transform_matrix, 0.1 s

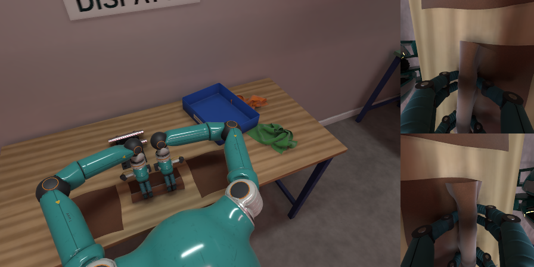R 385 -103 26, -30 4 -95, -94 15 30, 25, tips 0 -21 144, 12 21 146, -12 21 147. L 404 -2 29, -30 4 -95, 94 -15 -30, 26, tips 0 23 145, 12 -20 147, -12 -21 147. Base. Camera -181 104 977, 58 -37 -72, -53 -85 1
right matrix: -0.155 -0.942 -0.298 0.385 -0.988 0.149 0.042 -0.103 0.005 0.301 -0.954 0.026; gripper: 0.025; thumb: 0.000 -0.021 0.144; index: 0.012 0.021 0.146; middle: -0.012 0.021 0.147
left matrix: 0.155 0.942 -0.298 0.404 0.988 -0.148 0.044 -0.002 -0.003 -0.301 -0.954 0.029; gripper: 0.026; thumb: 0.000 0.023 0.145; index: 0.012 -0.020 0.147; middle: -0.012 -0.021 0.147
base: 0.000 0.000 0.000

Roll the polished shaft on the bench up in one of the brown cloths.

right matrix: -0.155 -0.937 -0.315 0.385 -0.988 0.149 0.043 -0.102 0.006 0.318 -0.948 0.027; gripper: 0.010; thumb: 0.000 0.008 0.130; index: 0.012 -0.003 0.136; middle: -0.012 -0.004 0.137
left matrix: 0.155 0.933 -0.324 0.404 0.988 -0.147 0.048 -0.002 -0.002 -0.327 -0.945 0.030; gripper: 0.011; thumb: 0.000 -0.009 0.130; index: 0.012 0.006 0.136; middle: -0.012 0.006 0.135
